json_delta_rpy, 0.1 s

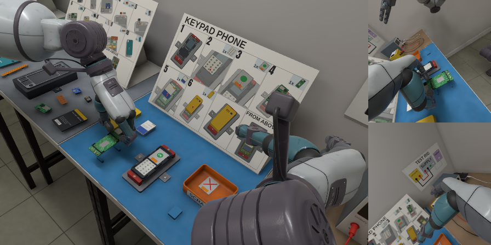R 663 -257 294, 66 60 -45, 63 -77 -11, 119, tips 21 -14 152, 30 130 154, 6 130 155. L 618 121 54, 0 -1 -100, -1 100 -1, 18, tips 24 -31 134, 25 -83 136, 9 -56 79. Camera 320 -302 586, 59 43 -68, 65 -75 9

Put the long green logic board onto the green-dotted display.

{"right": {"position": {"x": -0.1, "y": 0.0, "z": 0.0}}, "left": {"position": {"x": 6.8, "y": -16.8, "z": 4.4}, "grip": 0.02}}
